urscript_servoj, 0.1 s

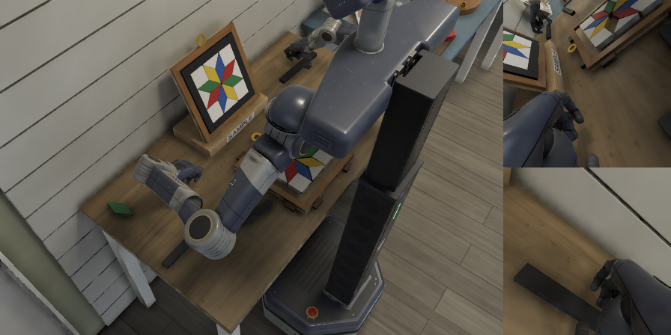R joints 95 55 -105 96 45 -46 14, 446 -387 21, 0 0 -100, 100 -4 0, 28, tips 16 17 107, 16 77 108, 6 44 74, -10 40 66, -22 39 59. L joints 83 68 -105 87 106 -71 -89, 368 309 41, -1 1 -100, -4 100 1, 29, tips 16 -17 107, 16 -77 107, 6 -44 74, -10 -40 66, -22 -39 60. Torso joints 627. Base. Camera -289 823 1243, 37 -47 -80, -78 -62 0
servoj([1.6636, 0.9638, -1.8251, 1.6777, 0.7832, -0.7954, 0.2513]) # right
rq_move(180) # right
set_thumb([0.016, 0.017, 0.107]) # right
set_index([0.016, 0.077, 0.108]) # right
set_middle([0.006, 0.044, 0.074]) # right
set_ring([-0.010, 0.040, 0.066]) # right
set_little([-0.022, 0.039, 0.059]) # right
servoj([1.4475, 1.1825, -1.8293, 1.5164, 1.8495, -1.2474, -1.5558]) # left
rq_move(179) # left
set_thumb([0.016, -0.017, 0.107]) # left
set_index([0.016, -0.077, 0.107]) # left
set_middle([0.006, -0.044, 0.074]) # left
set_ring([-0.010, -0.040, 0.066]) # left
set_little([-0.022, -0.039, 0.060]) # left
set_torso([0.627])
set_base([0.000, 0.000, 0.0000])

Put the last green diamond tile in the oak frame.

servoj([1.6633, 0.9649, -1.8245, 1.6759, 0.7854, -0.7945, 0.2494]) # right
set_middle([0.006, 0.044, 0.073]) # right
set_little([-0.021, 0.039, 0.059]) # right
servoj([1.4071, 1.1852, -1.7534, 1.3403, 1.8848, -1.2579, -1.5689]) # left
rq_move(178) # left
set_index([0.016, -0.078, 0.108]) # left
set_little([-0.021, -0.039, 0.060]) # left
